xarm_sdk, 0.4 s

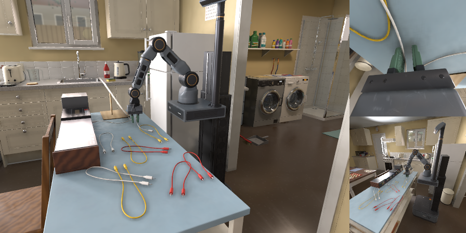R 445 -14 29, 0 0 -100, 99 -10 0, 22. Base. Camera 746 1391 472, -37 -89 -28, -92 38 1
arm.set_servo_cartesian([444.7, -13.7, 29.1, -180.0, 0.1, 84.0])
arm.set_gripper_position(196)
base.move(0.0, 0.0, 0.0)

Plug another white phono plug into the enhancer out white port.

arm.set_servo_cartesian([439.0, 3.5, 80.6, -180.1, 0.1, 106.1])
base.move(-0.2, 0.0, 0.0)
